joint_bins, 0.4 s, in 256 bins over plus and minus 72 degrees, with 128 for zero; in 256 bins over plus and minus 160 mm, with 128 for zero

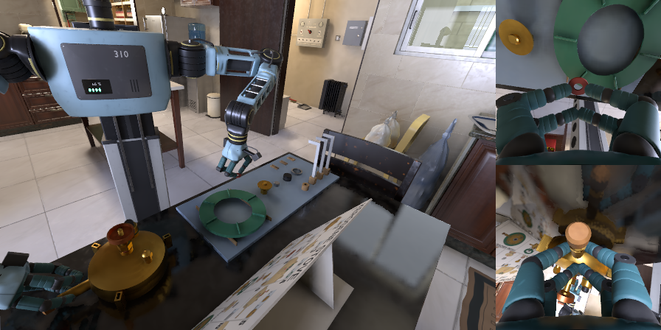R joints 45 42 -66 69 -63 62 -28, 494 -131 818, -5 78 -63, -88 -33 -34, 14, tips 18 -16 130, 19 14 130, -19 5 131, -19 -5 131. L joints 81 91 -107 135 -103 74 -15, 289 309 880, -10 -4 -99, 50 -87 -1, 14, tips 18 15 109, 19 -16 109, -19 -7 108, -19 6 108. Torso joints 725. Base. Camera 892 77 1302, -78 37 -51, 40 92 5

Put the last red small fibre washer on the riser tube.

128 128 128 128 128 128 128 0 128 128 128 128 128 128 128 128 128 128 128 128 132 114 129 127 131 129 154 0 128 128 128 128 128 128 128 128 128 128 128 128 128 128 128 128
